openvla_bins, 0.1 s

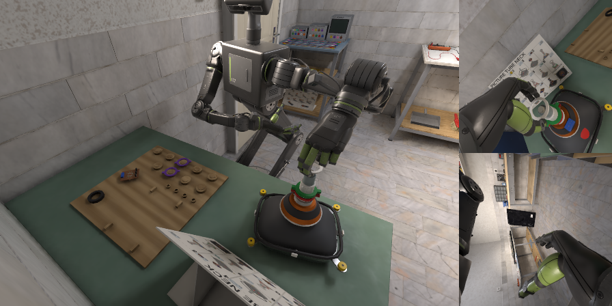R 276 -168 968, 79 -59 16, 61 79 -8, 96, tips 15 -12 123, 21 106 124, 4 106 125, -13 107 122, -28 104 102. L 206 29 530, 1 79 61, 73 -42 54, 46, tips 15 -15 124, 24 -76 125, 6 -76 125, -10 -42 58, -22 -41 53. Base. Camera 650, -3 -78 -62

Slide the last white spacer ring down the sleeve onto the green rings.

128 128 128 128 128 128 255 128 128 128 128 128 128 128 128 128 128 128 128 128 128 128 128 128 128 128 127 128 83 128 128 128 128 128 128 128 128 128 128 128 128 128 128 128 128 128 128
